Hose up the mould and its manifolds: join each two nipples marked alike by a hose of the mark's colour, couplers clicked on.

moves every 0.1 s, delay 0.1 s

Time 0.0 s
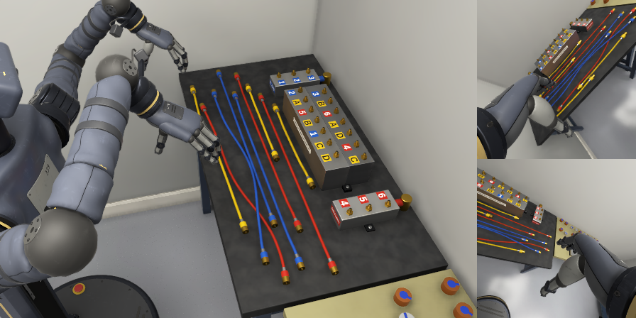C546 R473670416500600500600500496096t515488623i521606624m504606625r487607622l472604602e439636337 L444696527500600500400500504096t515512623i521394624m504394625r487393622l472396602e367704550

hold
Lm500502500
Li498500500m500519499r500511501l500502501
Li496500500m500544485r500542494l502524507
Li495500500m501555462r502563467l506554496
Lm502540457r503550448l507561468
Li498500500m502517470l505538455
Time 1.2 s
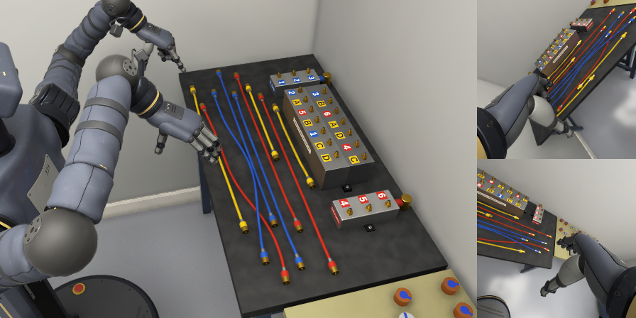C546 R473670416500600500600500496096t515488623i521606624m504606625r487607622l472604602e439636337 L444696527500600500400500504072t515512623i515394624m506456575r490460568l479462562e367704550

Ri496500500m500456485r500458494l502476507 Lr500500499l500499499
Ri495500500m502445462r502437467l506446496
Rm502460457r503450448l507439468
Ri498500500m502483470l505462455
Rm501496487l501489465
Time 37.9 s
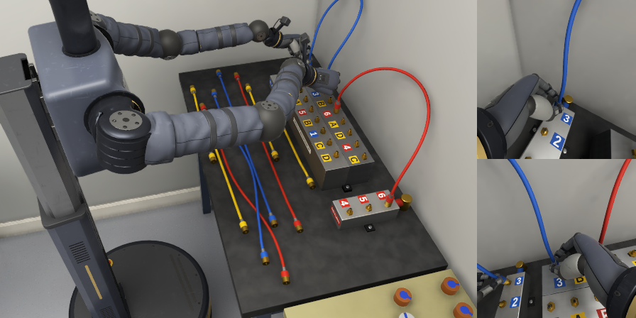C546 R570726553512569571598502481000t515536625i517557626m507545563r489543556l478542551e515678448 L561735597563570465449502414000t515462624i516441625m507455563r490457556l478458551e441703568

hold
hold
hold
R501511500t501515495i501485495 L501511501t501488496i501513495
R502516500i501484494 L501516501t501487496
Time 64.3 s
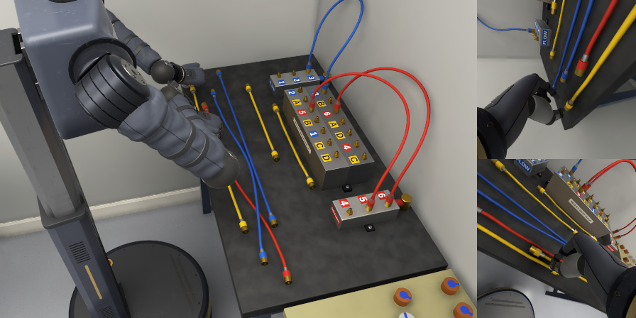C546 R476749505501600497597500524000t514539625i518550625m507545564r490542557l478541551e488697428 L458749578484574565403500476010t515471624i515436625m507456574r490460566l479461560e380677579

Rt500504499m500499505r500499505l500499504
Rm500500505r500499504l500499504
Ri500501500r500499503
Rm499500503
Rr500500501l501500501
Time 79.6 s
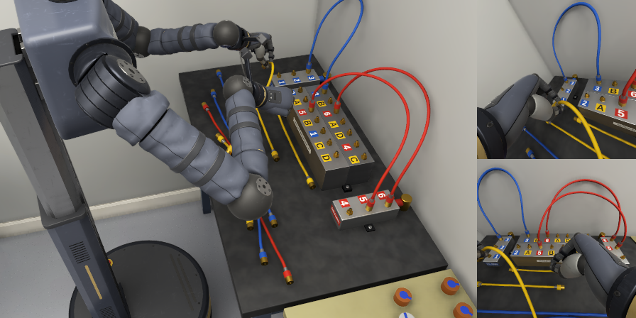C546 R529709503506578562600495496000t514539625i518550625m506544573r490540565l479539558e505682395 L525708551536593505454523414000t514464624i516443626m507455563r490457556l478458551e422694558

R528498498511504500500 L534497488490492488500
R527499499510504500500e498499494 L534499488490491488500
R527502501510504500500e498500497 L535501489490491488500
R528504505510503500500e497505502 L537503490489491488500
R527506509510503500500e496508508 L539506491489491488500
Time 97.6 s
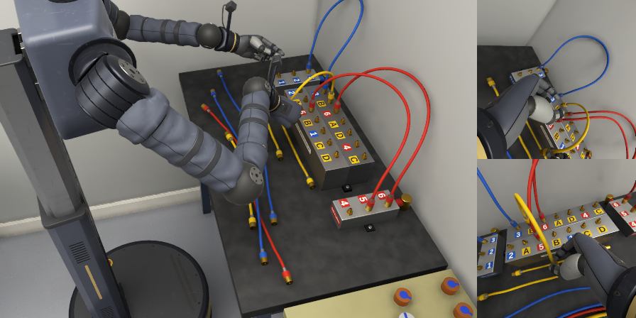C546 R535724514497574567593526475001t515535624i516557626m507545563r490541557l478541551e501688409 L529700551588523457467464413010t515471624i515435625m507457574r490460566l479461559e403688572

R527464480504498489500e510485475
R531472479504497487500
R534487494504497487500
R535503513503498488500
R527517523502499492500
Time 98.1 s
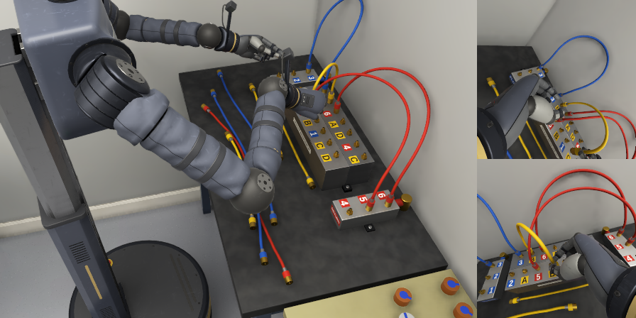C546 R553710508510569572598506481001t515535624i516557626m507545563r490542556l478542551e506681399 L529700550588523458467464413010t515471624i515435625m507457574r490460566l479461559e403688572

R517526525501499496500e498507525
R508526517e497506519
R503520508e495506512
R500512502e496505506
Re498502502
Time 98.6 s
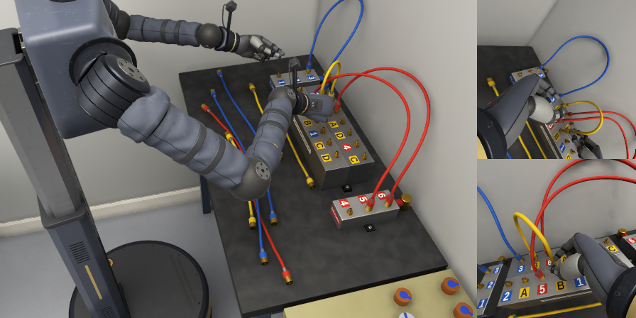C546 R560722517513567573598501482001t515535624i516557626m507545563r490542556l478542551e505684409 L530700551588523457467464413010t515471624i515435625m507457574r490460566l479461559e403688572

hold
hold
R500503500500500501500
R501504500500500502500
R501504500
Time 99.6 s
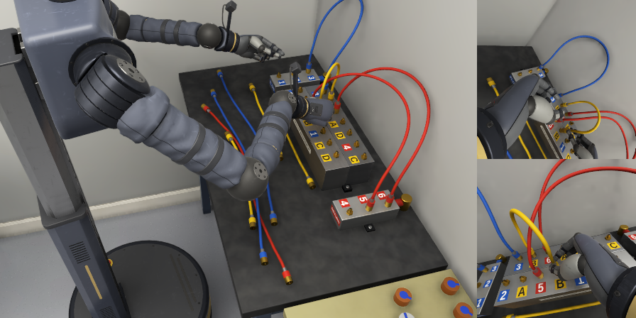C546 R560725517512567573598502482001t515535624i516557626m507545563r490542556l478542551e504686410 L529700551588523457467464413010t515471624i515435625m507457574r490460566l479461559e403688572

R499508499
hold
hold
R499511499t501513496i503485495r500501500
R498516498t501514495
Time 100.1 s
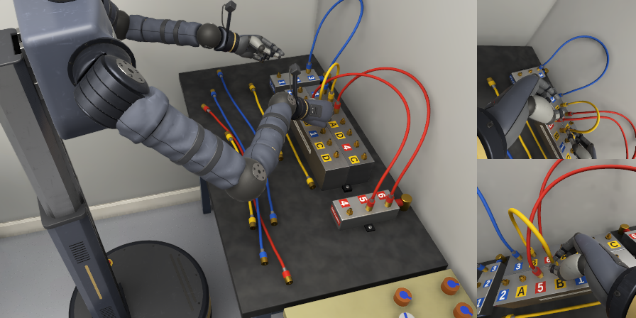C546 R560726517512567573598502482001t516535624i516556625m507545563r490542556l478542551e503686410 L529700551588523458467464413010t515471624i515435625m507457574r490460566l479461559e403688572

R498518497i502485494e498503501
R498521497i501485494
R499523497
R498523499 L503501501500500501500
hold
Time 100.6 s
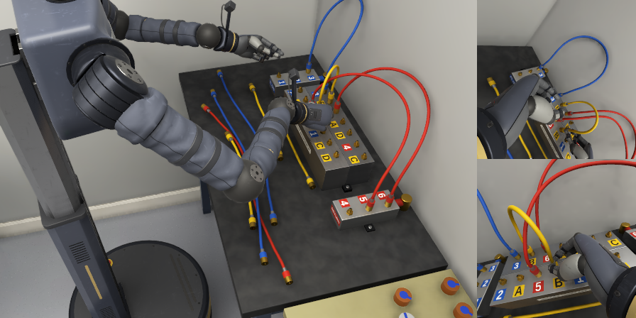C546 R560728516513565575598501482000t518535624i516555625m507545563r490543556l478542551e502687410 L529699550588523458467464413010t515471624i515435625m507457574r490460566l479461559e403688572

hold
hold
L503502502
R497521499
R499514500
R500506501
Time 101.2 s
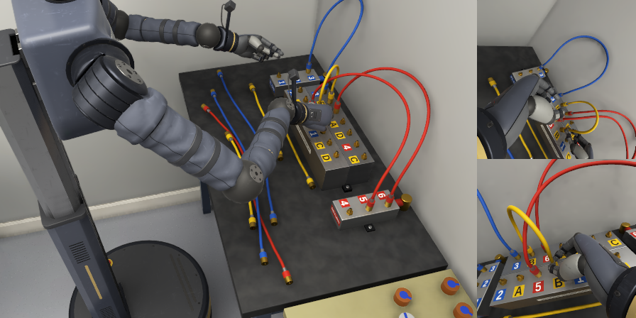C546 R560728516513565574598501482001t518535624i517555625m507545563r490543556l478542551e502687410 L529699550587523458467464413010t515471624i515435625m507457574r490460566l479461559e403687572

R500503501t498510497i501491497m500500502r500499502l500499501
R500500500t498501499i500501499m500499504r500499504l501498505 L501500501501500500500
R499498498t498496500i499508500m499499509r500498508l501498508 L498500502503502502500
R499497496t499495500i499509500m499499505l501498506 L494500503506503505500
R499494493499500500500t499495500i499508500r500499505l500499504 L491499504509505507500
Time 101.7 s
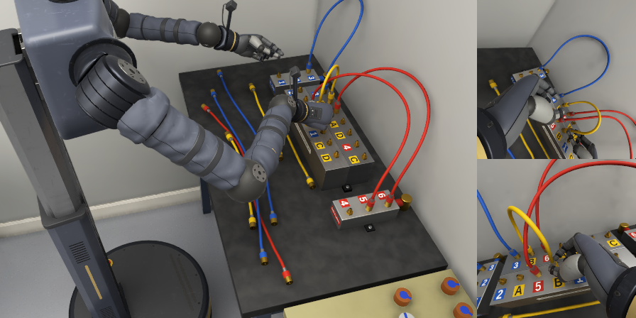C546 R560727516512567573598502482005t515532624i516560625m506544569r490541562l479540557e503687410 L529700552586527457467466412010t515471624i515435625m507457574r490460566l479461559e403687573

R498492491498500500500t500498500i500503500m500500502l500500502 L489499504512507508500
R498492490 L488499505513507509500
R498492490498500500500e505493490 L487500505513507510500
R498492490497499500500m500500502 L487501506514508510500
R498491491497499500500m500500502 L487501506514508510500
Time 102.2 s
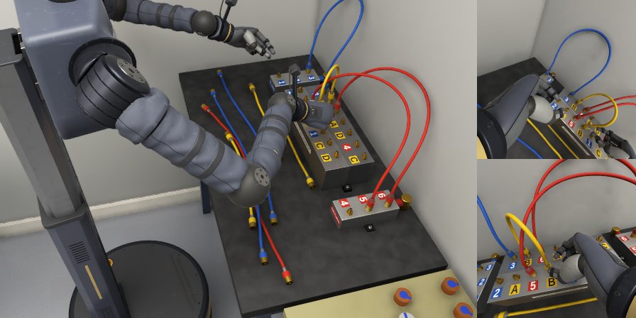C546 R559723511512570571598501482010t515529624i516565625m506544572r490540566l479539560e504684405 L522700554574551456460481410010t515471624i515435625m507457574r490460566l479461559e402677581

R498492490496499500500m500500502 L487501506514507510500
R497491489495499501500 L487502505514507510500
R496492488494499501500 L487503505514508510500
R496493488494499500500 L486503505514508510500e500484509
R495493486493499500500 L486504505514508510500
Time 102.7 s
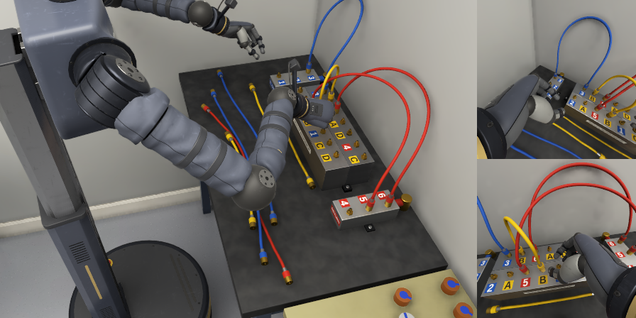C546 R557719504510576564599501484010t515529624i516565625m506543574r490540566l479539560e507681400 L514703557556575464449496414010t515471624i515435625m507457574r490460566l479461559e401668587

R494492485492499500500 L486505506513507510500
R493493483491498500500 L486506505513507510500
R492494481490498501500 L486507505514508510500
R491495479489498501500e505487489 L486508505514508510500
R489496477488498500500e505487488 L486510504514507510500
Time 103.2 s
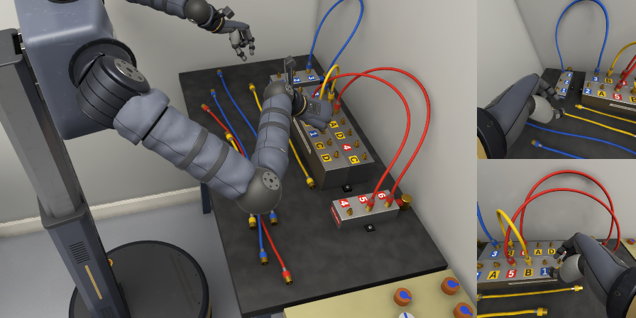C546 R554715494508586551599498486010t515529624i516565625m506543574r490540566l479539560e509676394 L505707561535591479437506423010t515471624i515435625m507457574r490460566l479461559e400662590

R488498475487498500500 L486511505514507510500
R487498473487498501500 L485513505514507510500
R485499471486497501500 L485514505514507510500
R484500469485497501500 L486515504513508510500
R483502467485498501500 L486516504513508510500
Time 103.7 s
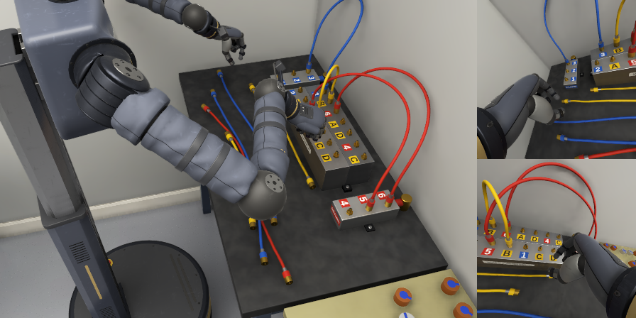C546 R546715478506596528600496492010t515529624i516565625m506543574r490540566l479539560e511670387 L496714564515599501425512435010t515471624i515435625m507457574r490460566l479461559e401661590

R483503466485498500500e499490485 L486518504514507510500
R482505465485497500500e498490484 L487520504514507510500
R481507463484497501500e496493484 L487522504514508510500
R479511460483497501500e494495483 L486523504514508509500
R479513459482497501500e494495484 L486523504514507509500
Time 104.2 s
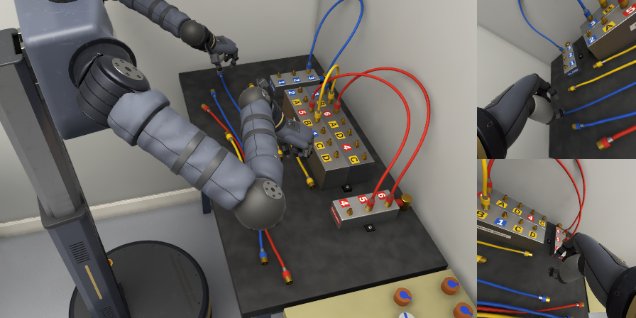C546 R536718457506600499600494498010t515529624i516565625m506543574r490540566l479539560e509666378 L488725568498596527414512450010t515471624i515435625m507457574r490460566l479461559e402663589

R479517459482497501500e493498486 L488523503513506509500
R479521459482497501500e492500488 L489523503512506509500
R479524460481497501500 L490522503511506508500
R480526461481497501500 L491521502510506507500e507506496
R480530463482497501500 L492521502509505507500
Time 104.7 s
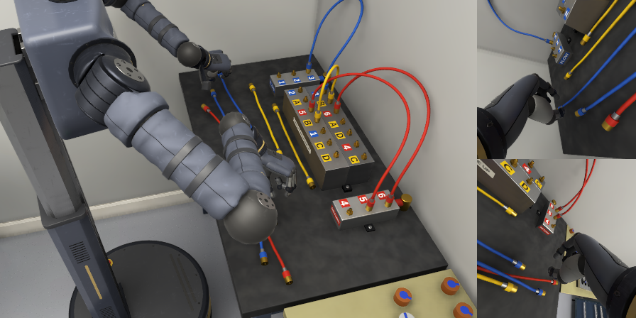C546 R525728433506593465600496506010t515529624i516565625m506543574r490540566l479539560e505665370 L481737571487586549407507464010t515471624i515435625m507457574r490460566l479461559e405668586

R482533466482497500500 L494520502509505506500
R484534470483497500500 L494520501508504506500
R486534475485498501500 L495519500507504505500
R491529484488498500500e498513510 L497515501505503504500
R495522492492498500500e500510512 L499511500503502503500
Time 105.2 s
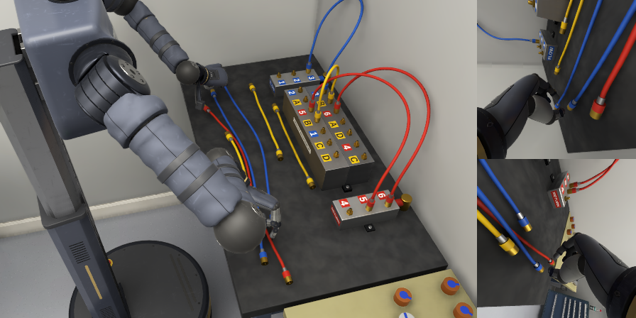C546 R516746414507578438599500512010t515529624i516565625m506543574r490540566l479539560e500672369 L477748572482576563404501472010t515471624i515435625m507457574r490460566l479461559e408673583

R499512497496500500500 L499506500502501501500
hold
R500500500500500500500
L500500500
R500501500 L500502500
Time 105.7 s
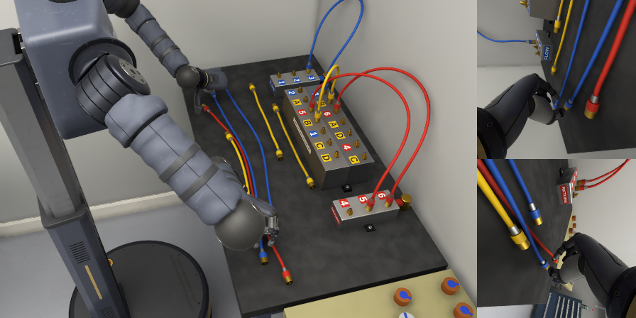C546 R515750413508574434599500513010t515529624i516565625m506543574r490540566l479539560e500675373 L477750572482574565404500473010t515471624i515435625m507457574r490460566l479461559e409674582

R499509500 L501510499501499500500
R499517499499499500500 L501518499
R499517499 L500518499501499501500
R500514499 L500514500
R500509500 L500509500
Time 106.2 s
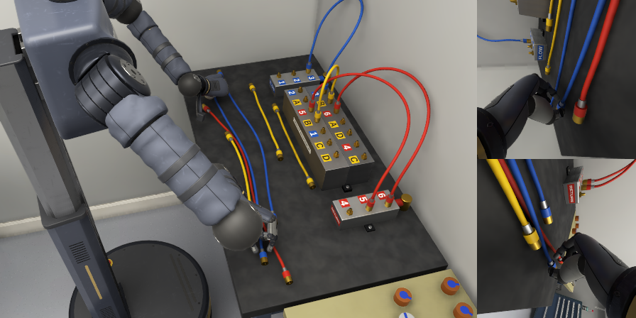C546 R515757413509574433599500514010t515529624i516565625m506543574r490540566l479539560e499677374 L477757572480573566404499472010t515471624i515435625m507457574r490460566l479461559e411678579

R499504501 L500504500
hold
R500500500
Rt500505499i500496499m500500499r500500499l500500499 L500500500t500495500i500504500
Rm500500497r500500497l500500497
Lt500495500i500505500
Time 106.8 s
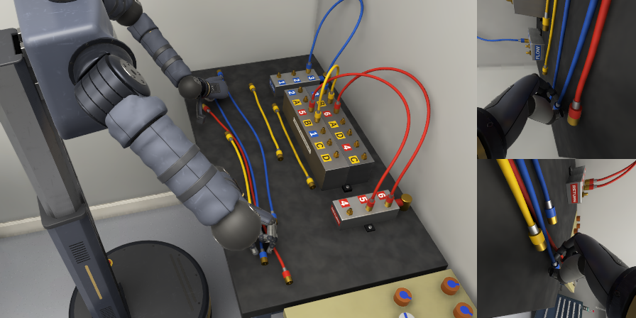C546 R515758413509574433599500514009t515530624i516564625m506543574r490540565l479539559e499678375 L477758572480573566404499472009t515470625i515436625m507457574r490460566l479461559e411679578

Rt500503500i500498500m500500497r500500497l501500497 Lt500495500i500505500
Rt500499501i500501501m500500503r500500503l501500502 Lt500495500i501505500
Rt500501501i500499501 Lt500495500i501506500
Rt500502501i500498501l500500503 Lt500497499i501505499
Rt500504500i500497500 Lt501493497i502509497m500500498r500499499l500500499
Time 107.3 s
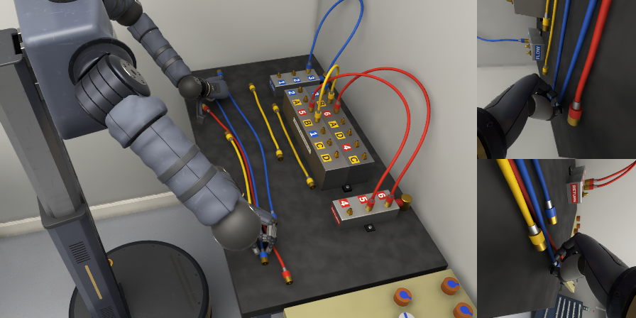C546 R515758413509574433599500514004t515534624i516561625m506543573r491540565l479539558e499678375 L477758572480573566404500472000t515464625i516441626m507457574r490460566l479461559e412679578

Rt500505500i500495500 Lt501489496i502512495m500500497r500500497l501500497
Rt500501500i500498500 Li502511496m500500497
Rt501505498i501495498m500500499r500500499 Lt501487496i502513495m500500497r500500497l501499497
Rt501509497i502491497m500500497r500500497l500500498 Lt501491497i502510497m500500497r500500497l501500498
Rt501512496i502489496 Lt501490497i502511496m500500497r500500497l500500498
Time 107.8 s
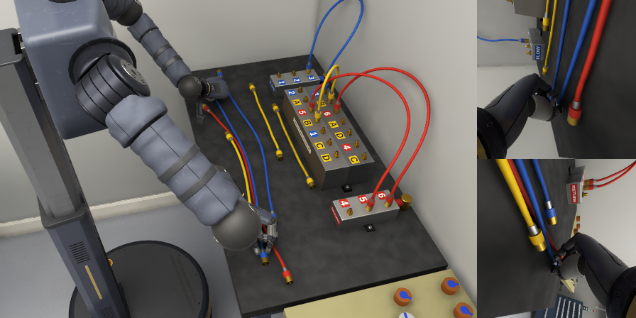C546 R515758413509574433599500514001t515536625i516559626m506544574r490540566l479539560e499678375 L477758572481573566404500472000t515463624i516442626m507456571r490460563l479461556e412679578

Rm500500497r500500497l501500497 Lt501491498i502510497m500500497r500500497l500500498
Ri502489496m500500497r500500497 Lt501490497i501511496m500500497r500500497l500500498
Rm500500497l501501498 Lt501489497i502513496m500500497l500499498
Rm500500497r500500497l500500498 Lt501488496m500500497r499499498
R500499500 L500499500t500493498i501508498l500499499
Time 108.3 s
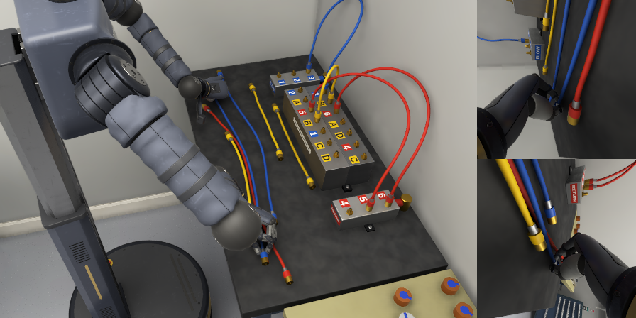C546 R515758413509574433599500514000t515537624i516559625m506544569r491540561l479540556e499678375 L477758572480573566404500472000t515463625i516441626m507456566r491460558l479460553e412679578

R500489501502500500500m500500497r499500497l500500498 L500489501498500499500t501492497i501510497m500499499r500498499l500499499
R501477502504499500500 L500477502496500497500t501493498i501509497e494485512
R502465505506499501500m500500497r500501498l500501498 L501465503495500495500t501493498i501507498m500500501r500499501l500500501
R502457509508499501500e507477485 L501458504493499495500i501508498m500500502
R503453514510499500500m500501498r500501499l500501498e508477488 L502454506491498494500t500491497i501509497
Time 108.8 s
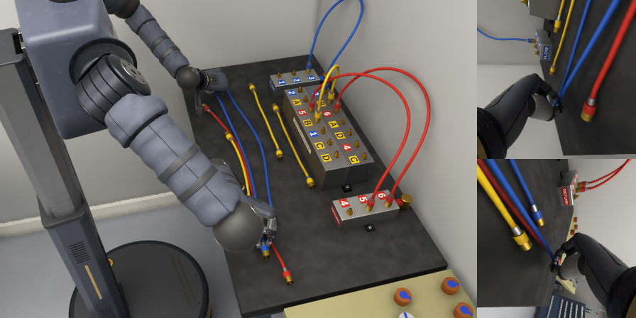C546 R516749414509577437599500515000t515537624i517559625m507544565r490540558l479540553e500673370 L478749572484577562404502472000t515464625i516442626m507455564r490458557l478459552e408673583

R505452518510500501500 L503453507490498493500t501490497i502510497m499500500
R506454523511501501500m500501498r499501499l500501499 L504454508490498492500t501489497i502511496m500500498r500499499l500499499
R506456526512501501500 L504457509489497492500t501488496i502512496r500499498
R506458529512501501500 L504459510489496492500t501487496i502513495e480472511
R506460532513501501500r500502499 L504462510489496491500e481472509
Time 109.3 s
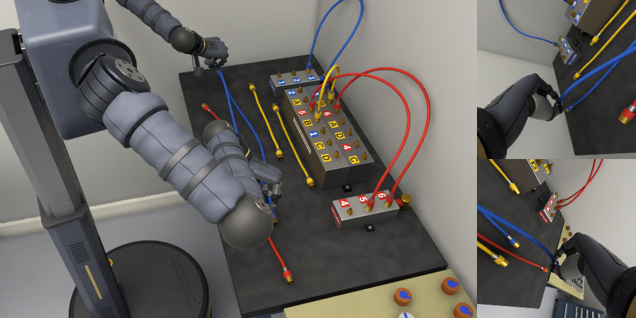C546 R518724426508589455599499514000t515537624i517559625m507545563r490542556l478541551e504663366 L480724575493589546406510467000t515464625i516442626m507456564r490457557l478458552e397659591

R506463535514501501500 L504465511488496491500t501487496m500499499l500500499
R505467537514502502500 L504468511488495491500
R504470540514502502500e514499524 L503471511488495491500
R504473543514502501500e515501528 L503475511487494492500
R503477545514503502500e513505531 L504479510487494492500
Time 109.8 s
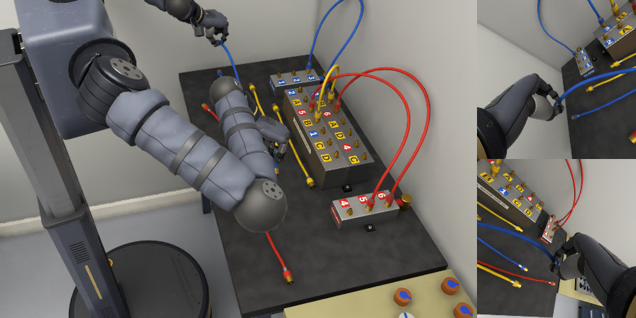C546 R520704447504598480599498511000t515537624i517559625m507545562r490543556l478542551e510661375 L482706580506597525412517456000t515463625i516442626m507455563r490457556l478458551e386646594

R502481546514503502500e511507533 L504482510487494491500
R501485547514503502500e509508534 L504485509487493492500
R501488547514504502500e507508534 L504488509488493493500
R500490548514504502500 L504491508488493493500
R500492549514503502500 L504494507488493493500
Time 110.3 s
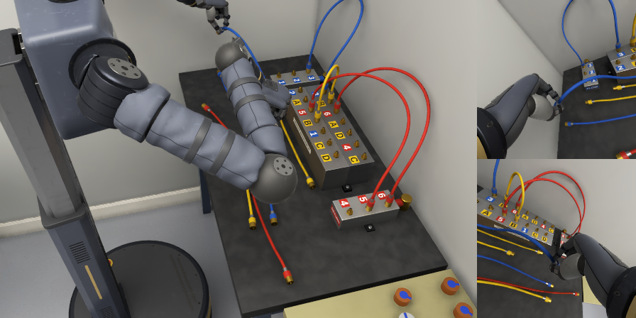C546 R521694474500600506600500504000t515537624i517559625m507545562r490543556l478542551e516665393 L485696585520598502421517441000t515463625i516442626m507455563r490457556l478458551e379639594

R499495549513503502500 L505495506488493493500
R499496549513504501500 L505496506488492494500
R499497550514504501500e497508534 L506498505488492494500
R499498550514504502500e495507533 L508498504488493494500
R500498549513504502500e493507532 L510497504488493495500
